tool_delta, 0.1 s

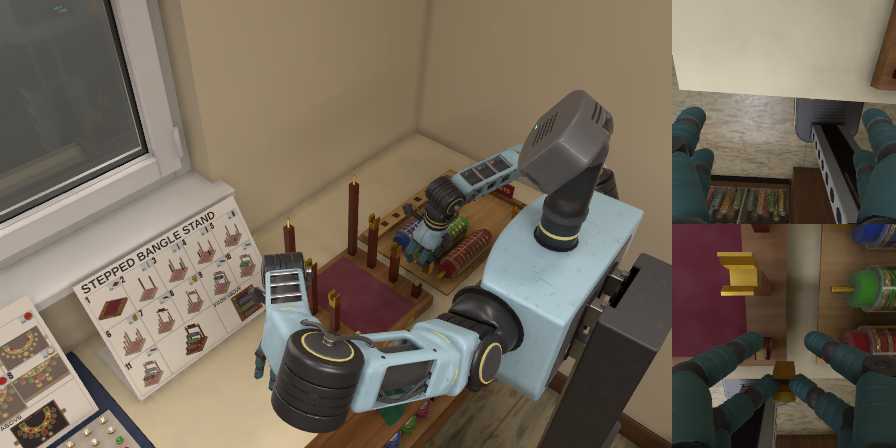R 212 1031 1032, -12 99 12, 69 0 72, 30, tips 19 -23 131, 19 23 131, -19 12 128, -19 -12 128. L -85 918 663, 0 100 0, 65 0 76, 112, tips 19 66 131, 19 -66 131, -19 -66 131, -19 66 131. Base. Camera 1174, 0 66 75, 100 0 0

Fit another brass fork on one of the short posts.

R498428499501500500501t500500500i500500500m500490496r500510496 L500500500500500500500
